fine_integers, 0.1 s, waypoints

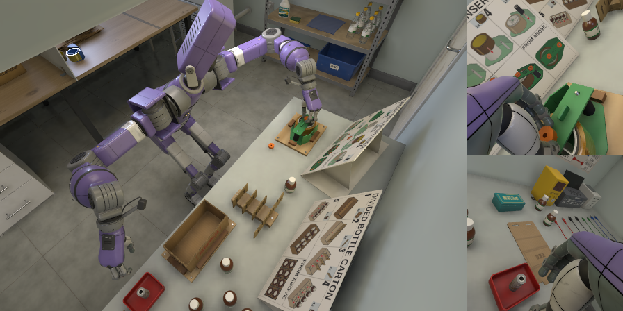R 419 -620 176, 0 0 -100, 57 -82 0, 40, tips 15 20 125, 23 74 125, 6 74 125, -10 40 66. L 548 274 92, 0 1 -100, -86 51 0, 18, tips 17 -30 124, 23 -62 124, 6 -64 125, -10 -42 56. Base. Camera 794 -569 935, -38 46 -81, 80 60 -3
41891,-61965,17644,29931,9438,-56,3970,1495,1951,12461,2345,7419,12499,630,7421,12485,-1011,4042,6610,54776,27400,9175,-15489,27290,109,1824,1665,-2975,12388,2302,-6202,12417,624,-6396,12504,-980,-4211,5633,0,0,0

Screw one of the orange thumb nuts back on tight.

41927,-61991,17646,29926,9436,-66,3904,1504,1954,12465,2339,7334,12495,626,7340,12475,-1013,4041,6620,54935,27520,9175,-3457,31220,88,437,1398,-4569,11889,2215,-5654,12250,576,-5409,12112,-1080,-4299,5542,-2,14,2
